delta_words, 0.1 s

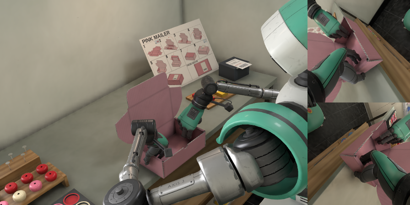R 70 775 1074, -13 89 44, -62 27 -73, 5, tips 15 35 124, 23 57 124, 7 54 125, -10 43 56, -22 42 51. L -75 764 924, -37 92 14, -67 -15 -73, 40, tips 16 -20 124, 23 -78 125, 6 -73 124, -10 -40 64, -22 -39 58. Base. Camera 808, -5 50 86, 100 9 0

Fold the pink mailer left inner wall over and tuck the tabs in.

R down 3 tipaway 0 close 5t500524490i500494498m499492497r500500500l500500500 L left 4 down 3 near 3 tipnear 3 ccw 2 tipleft 4 close 1t500500500i500500500m500501500r500500500l500500500 B500500500
